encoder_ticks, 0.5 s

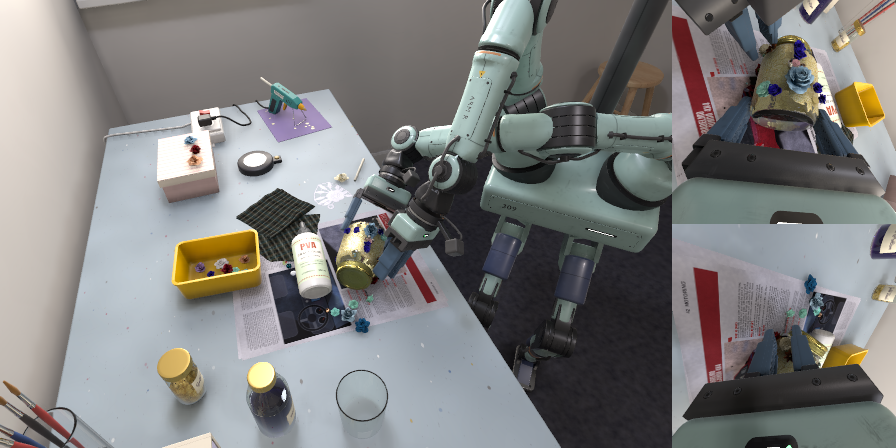R joints -45 24 -54 117 -72 16 173, 406 -288 55, 46 -32 -83, 79 -28 55, 23. L joints -52 80 29 62 67 -76 140, 333 -365 49, 84 -7 -54, 21 -87 45, 87. Torso joints 210. Camera 890 -106 679, -62 -37 -69, -47 88 -5
1533,2316,1428,3380,1230,2233,4013,23,1460,2962,2377,2751,2807,1183,3644,87,210

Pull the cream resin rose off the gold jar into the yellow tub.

1530,2317,1434,3377,1237,2240,4010,14,1460,2962,2377,2752,2806,1183,3644,77,210
